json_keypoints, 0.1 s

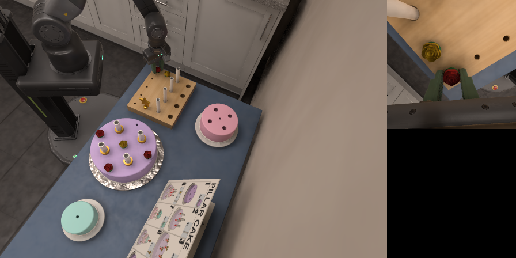R 420 -13 51, 0 0 -100, -86 -50 0, 26. Base. Camera 427 -753 869, 14 46 -88, 99 -9 11
{"arm": {"points": [420.8, -12.6, 171.2, 440.3, -1.1, 51.1, 400.4, -24.4, 51.3]}, "base": [0.0, 0.0, 0.000]}

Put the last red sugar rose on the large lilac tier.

{"arm": {"points": [420.6, -13.1, 179.5, 437.6, -3.0, 59.4, 402.8, -23.4, 59.6]}, "base": [0.1, 0.2, 0.000]}
